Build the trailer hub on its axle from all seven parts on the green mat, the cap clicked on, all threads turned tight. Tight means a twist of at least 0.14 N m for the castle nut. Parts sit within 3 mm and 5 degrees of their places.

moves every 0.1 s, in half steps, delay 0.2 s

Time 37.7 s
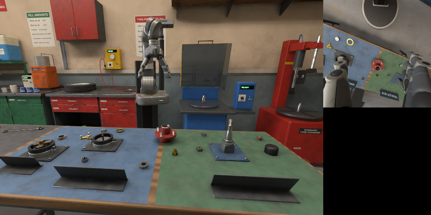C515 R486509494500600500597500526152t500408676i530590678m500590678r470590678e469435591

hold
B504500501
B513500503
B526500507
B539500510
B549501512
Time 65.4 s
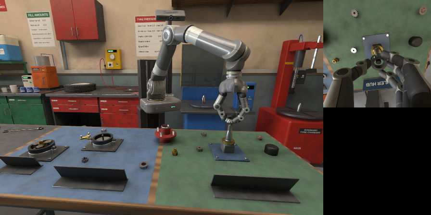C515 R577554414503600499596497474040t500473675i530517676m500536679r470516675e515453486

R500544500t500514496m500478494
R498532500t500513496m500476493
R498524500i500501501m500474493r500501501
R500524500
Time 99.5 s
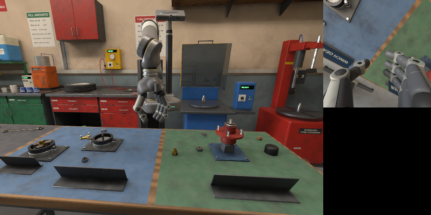C515 R487549405501600500588499547039t500468675i530530678m500530678r470530678e481444496

R385532488498520500500
R385534488498520500500
R385538488500518502500
R387542488500516502500
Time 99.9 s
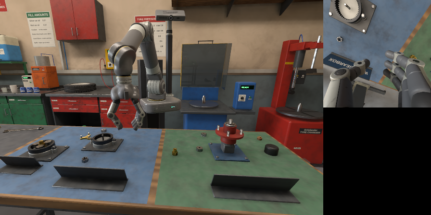C515 R461556402500600501595500531040t500468675i530530678m500530678r470530678e472447491

R389546489498514502500
R393550491498512500500
R401554490500510500500
R419556491
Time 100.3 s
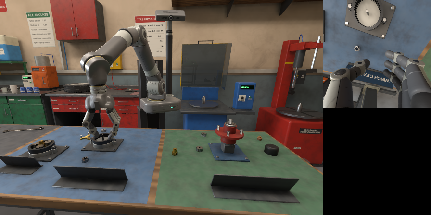C515 R432566399500600500599500517040t500468675i530530678m500530678r470530678e462455483

R439554493498502502500
R464544497
R484534499
R496518498
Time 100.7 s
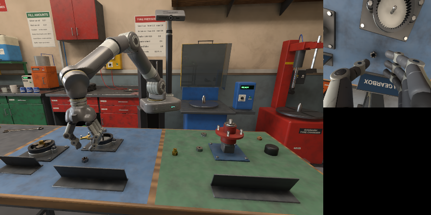C515 R415577397501600501599499513040t500468675i530530678m500530678r470530678e452464476

hold
hold
hold
hold
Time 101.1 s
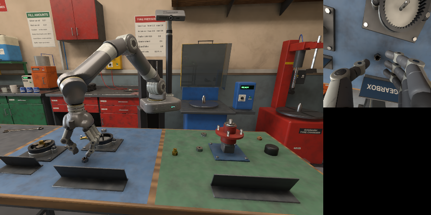C515 R411583397500600500599500512040t500468675i530530678m500530678r470530678e450467475

R500516500
R502532500
R502540498
R500538500
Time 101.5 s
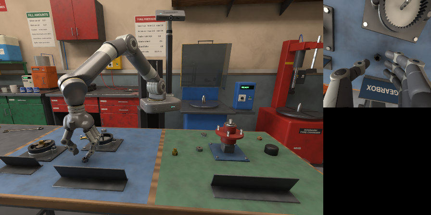C515 R411585397500600500599500512040t500468675i530530678m500530678r470530678e450467475

R500528500
R500520500
R500510500
hold
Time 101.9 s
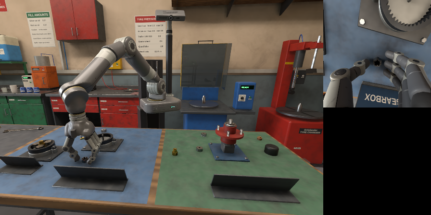C515 R412592397500600500599500512040t500468675i530530678m500530678r470530678e448470472

hold
Rt500508500i500492500m500492500r500492500
Rt500511500i500488500m500488500r500488500
Rt500511500m500489500
Rt500502500i500499500m500499500r500499500
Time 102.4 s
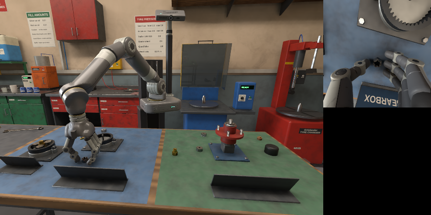C515 R412593397500600500599500512033t500471676i530527678m500527678r470527678e448471472

Rt500505498i500499499m500498499r500499499
Rt500506498i500498499m500497499r500499499
R502496500
R500486500r500498500
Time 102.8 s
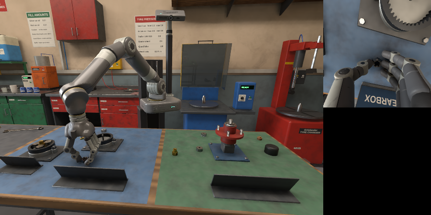C515 R411593397500600500599500512021t500477675i530521678m500521678r470521678e448471472

R504470500m500495499r500498500
R510452501i500499500m500494498
R528436504
R555424505i500499500r500499500
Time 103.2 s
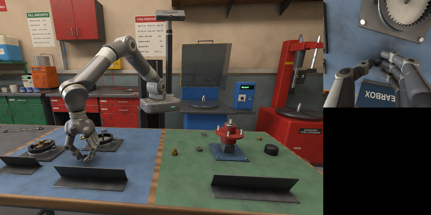C515 R412588397500600500599500512020t500479675i530518677m500522678r470518677e449469473

R579422509
R597428510502496500500m500494498
R605438511502490500500
R611446511502484500500
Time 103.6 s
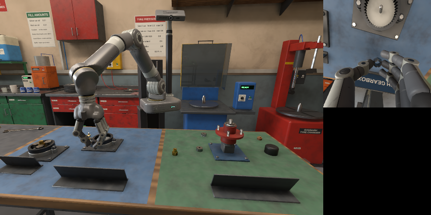C515 R423574398500600499599500513020t500479675i530517677m500522678r470517677e457459479

R615452512502478498500
R615456512500472498500
R615460512500466500500
R617464512502460500500
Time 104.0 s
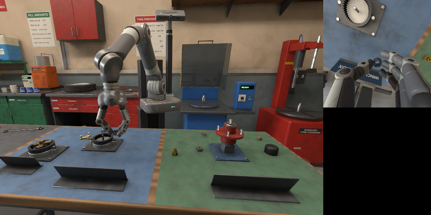C515 R451560401500600500596500527020t500479675i530517677m500522678r470517677e468450487

R619468512502456498500
R619470510502454498500
R617470512502452500500
R619472512500450500500
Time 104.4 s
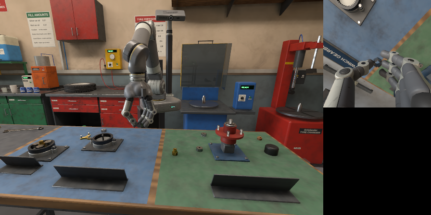C515 R474554403500600500586500552020t500479675i530517677m500522678r470517677e477445494

R621476512500448498500
R622478514500448498500
R621480512500450500500
R621482512502452500500
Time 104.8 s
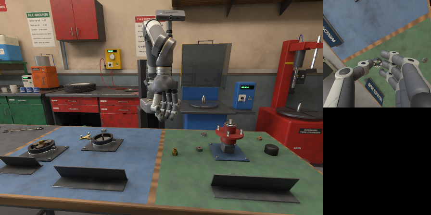C515 R504547406500600500555500583020t500479675i530517677m500522678r470517677e483443497

R621484512502454498500
R619486512500456498500
R622488514500460498500
R624490514500464500500
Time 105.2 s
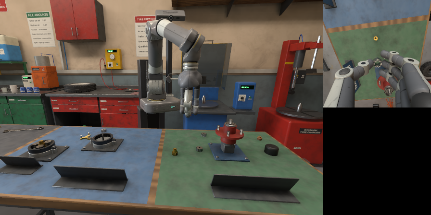C515 R531543409500600500521500598020t500479675i530517677m500522678r470517677e489444494

R621494512500470500500
R619498512500476498500
R609504511500482498500
R593512510498490498500
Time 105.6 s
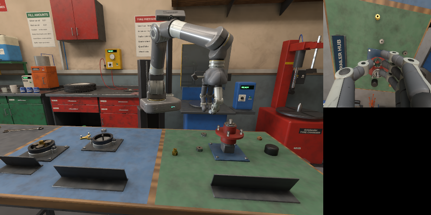C515 R558541412499600501496499600020t500479675i530517677m500522678r470517677e497448487

R569518508498496498500
R543520504
R520516500
R506508499
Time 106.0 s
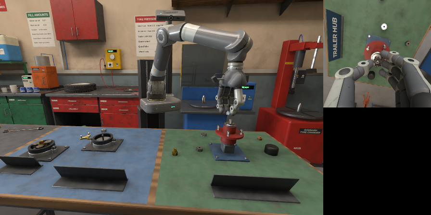C515 R577544414500600500488500599020t500479675i530517677m500522678r470517677e506454481

hold
hold
R500500500
R500504500502500500500m500493498
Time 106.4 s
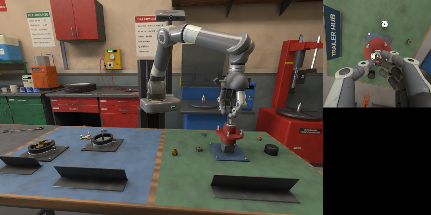C515 R578546414500600500489500599020t500479675i530517677m500522678r470517677e508455479

R500508500504500500500
R498514500504500500500
R498518500504500500500
R500520500
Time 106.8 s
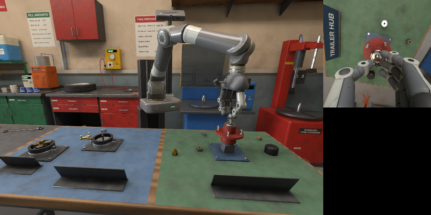C515 R579547414500600502489499599020t500479675i530517677m500522678r470517677e508456479

R500520500
R500520500
R500516500
R500512500
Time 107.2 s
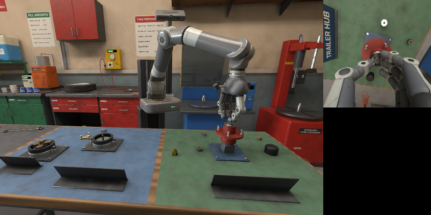C515 R578551414500600503489497599020t500479675i530517677m500522678r470517677e508457477

hold
hold
R500502500496528500500
R500502500494560503500t500504499
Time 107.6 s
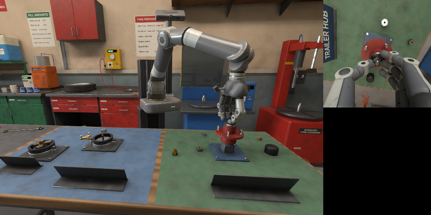C515 R579553414500600503489497599020t500478675i530517677m500521678r470517677e508458476

R500500502496584502500
R498502500500596500500
R498502500500602500500
R498500502500602500500
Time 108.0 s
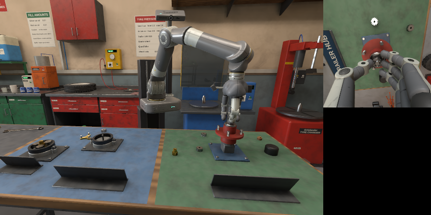C515 R579553414500600500537500593020t500478675i530517677m500521678r470517677e510456479

R500500502500602500500
R498500502500602500500
R500502502500604500500
R500502502500604500500
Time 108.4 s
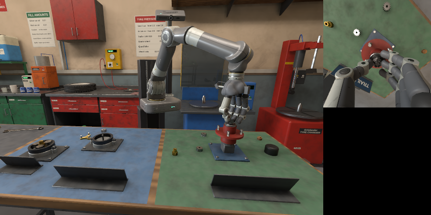C515 R578553414500600500592500539020t500478675i530517677m500521678r470517677e513455482

R500500502500602500500
R500500502500602500500
R500500502500602500500
R500502502500602500500
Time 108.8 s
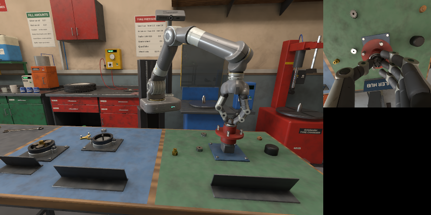C515 R578554414500600500593500462020t500478675i530517677m500521678r470517677e517454485

R500502502500602500500
R502500502500602500500
R502500502500602500500
R502502502500602500500
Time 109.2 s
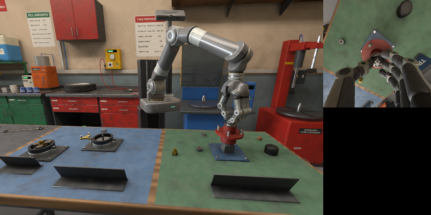C515 R578554414500600500547500412020t500479675i530517677m500522678r470517677e521453488

R502502500500602500500
R500500500500602500500
R500502500500604500500
R502502500500602500500
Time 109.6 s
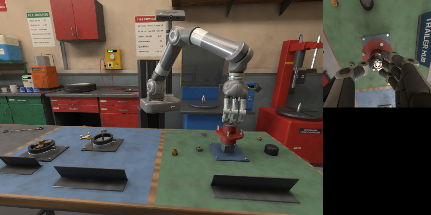C515 R579554414500600500461500408020t500479675i530517677m500522678r470517677e525454491

R500500500500602500500
R500502500500602500500
R500502500500602500500
R500500500500602500500
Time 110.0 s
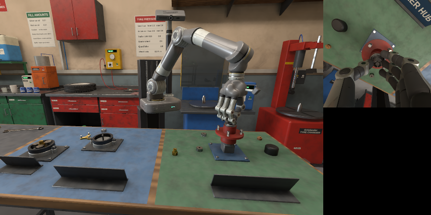C515 R579554414500600500407500463020t500479675i530517677m500522678r470517677e529454494

R500502500500604500500
R500502500500606500500
R500500500500598500500e517506509
R500500500500586500500
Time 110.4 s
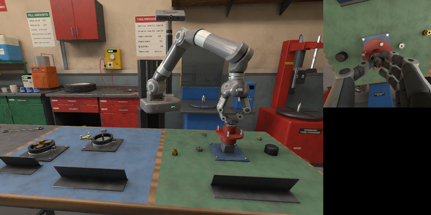C515 R579554414500600500408500540020t500479675i530517677m500522678r470517677e533455497

R500502500500556500500
R500502500500522500500
R500500500i500499500m500492498
hold
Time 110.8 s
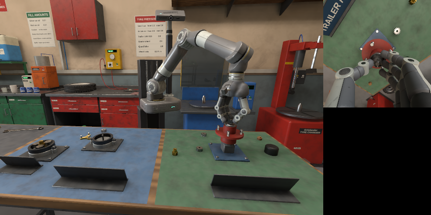C515 R579554414500600500442500581020t500479675i530517677m500522678r470517677e537456499

Rt500503499
Rt500498502i500509503m500498500r500508503
Rt500476508i500538507m500516504r500538507
Rt500455508i500572500m500542506r500571500
Rt500441501i500582486m500552503r500592479
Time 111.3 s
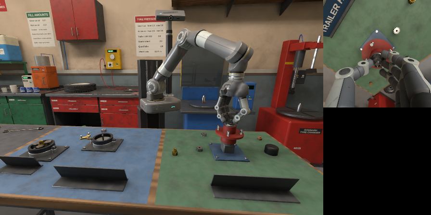C515 R579554414500600500442500582022t500477676i530522679m500522679r470522679e537456499

Rt500452495i500569474m500549496r500569475
Rt500467492i500540478m500533493
hold
Ri500508494r500505496
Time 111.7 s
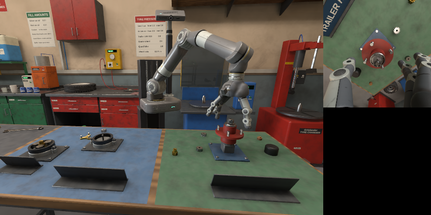C515 R579554414500600500442500582125t500424682i530605671m500573683r470611668e537456499

Rt500498498m500500499r500505495
R500500500500480502500t500508499m500490500r500504496
R500500502500450502500t500510499m500488500
R498500502500424500500t500510499m500489500
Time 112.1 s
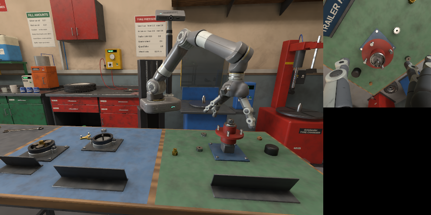C515 R579554414500600500440500580152t500410677i530625657m500588678r470623658e537456499

R498500500500406498500t500509499m500489499
R500500500500396500500t500507500m500489500
R500500500500394500500t500506500m500489500
R500500500502396500500t500506500m500488500
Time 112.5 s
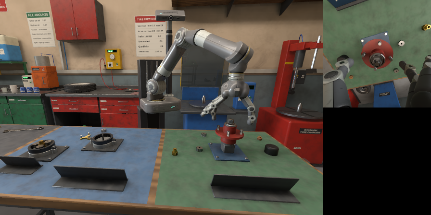C515 R578554414500600500405500530126t500423676i530625657m500572678r470625657e533455497

R500500500502396500500t500507500m500488500
R500500500500398500500t500508500m500488500
R500498502500400500500t500509499m500488500
R498498502500400500500t500509500m500488500
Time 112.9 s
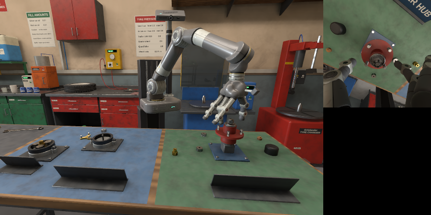C515 R579554414500600500408500460108t500429676i530625657m500560678r470625657e529455494

R500500500500398498500t500509500m500488500
R500500500502398500500t500509500m500488500
R498500500500400500500t500510500m500488500
R500500500500400500500t500510500m500488500
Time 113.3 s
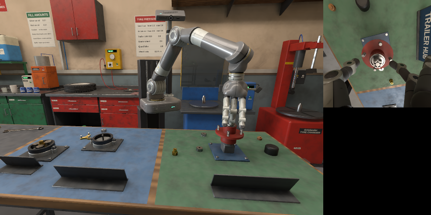C515 R579554414500600500473500404081t500439676i530625657m500544678r470625657e525454491

R498498500500398500500t500510500m500495500
R498500498500398500500t500511500m500495500
R500500498500398500500t500512500m500496500
R500500500502400500500t500512500
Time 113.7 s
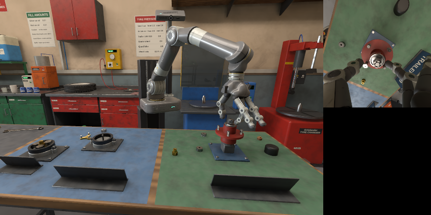C515 R578554414500600500549500413059t500451676i530625657m500532678r470625657e521454488

R500500500502400500500t500512500
R500500500500400500500t500503499m500495499r500500501
R500500500500398500500t500514496i500497502m500478493r500495504
R498500500500398500500t500504499i500499500m500497499r500499501
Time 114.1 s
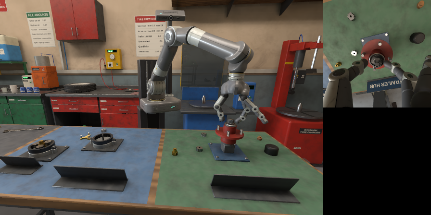C515 R578554414500600500596500473042t500464676i530625657m500528678r470625657e517454485

R498500498500400500500t500514497i500497503m500485495r500498502
R498500500500400500500t500499502i500502498m500511503r500503497
R500500500500400500500m500512503r500505496
R498500498500406500500m500514503
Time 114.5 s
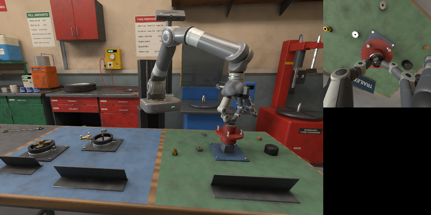C515 R579554414500600500587500549023t500473674i530623658m500519676r470621661e514455482

R500500500500416500500i500503497m500505501
R500500500500446500500t500499500i500503497m500499500
R500500500500480500500i500503497m500497499
R500500500500496500500
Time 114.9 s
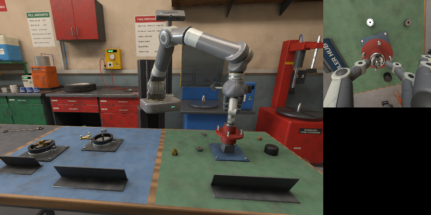C515 R578554414500600500537500593039t500469676i530620661m500532679r470623659e510456480

Ri500506495
Rt500502500m500498500r500502498
Rt500511500m500490500
Rt500512500i500503497m500488500
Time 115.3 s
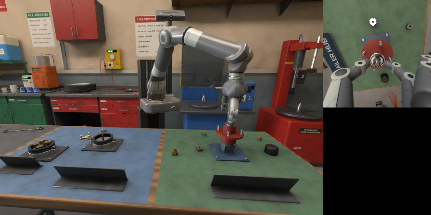C515 R578554414500600500533500594037t500469676i530619662m500529678r470623659e510456479

Rt500505500m500496500
Rt500504498i500499500m500494497r500501499
Rt500509496i500497502m500485494r500498502
R500500500500502500500t500514494i500495504m500478491r500494505
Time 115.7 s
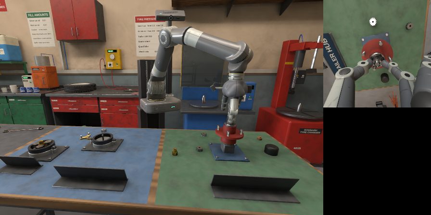C515 R578554414500600500533500594022t500477676i530622659m500522679r470622659e510456479

R500500500500522500500i500494504m500480492r500492506
R500498500500548500500t500514495i500495503m500479492r500492506
R500498500500574500500i500497502r500494504
R500498502500592500500r500498501
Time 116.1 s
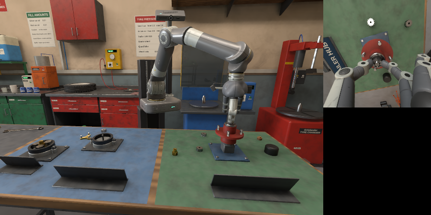C515 R578554414500600500544500590019t500478675i530611668m500520677r470613667e510456479

R500498502500600500500i500502499
R500498500500602500500
R500498502500602500500
R500500502500600500500
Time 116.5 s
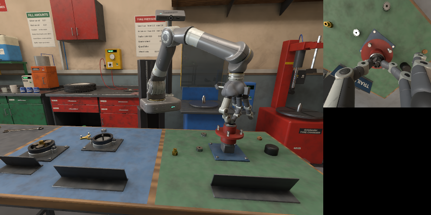C515 R578554414500600500592500539019t500478675i530606671m500520677r470604673e513455482

R500500502500602500500m500480492r500504497
R500498502500602500500
R500498502500600500500
R500500502500602500500
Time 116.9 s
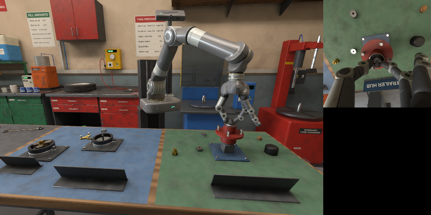C515 R578554414500600500593500462019t500478675i530608670m500520677r470602674e517454485

R500500502500602500500
R500498502500602500500
R500498502500602500500
R500500502500602500500
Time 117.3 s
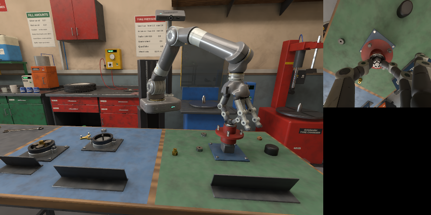C515 R578554414500600500548500412019t500478675i530608670m500520677r470601674e521454488

R500500502500602500500
R500498502500600500500
R500500502500600500500
R500500502500602500500
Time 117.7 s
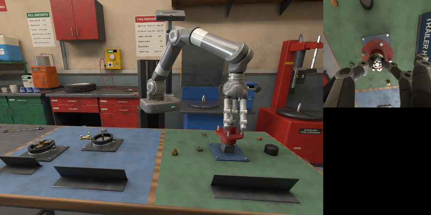C515 R578554414500600500462500408019t500478675i530608670m500520677r470601674e525454491

R500498502500602500500
R500500502500602500500
R500500502500602500500
R500500502500604500500
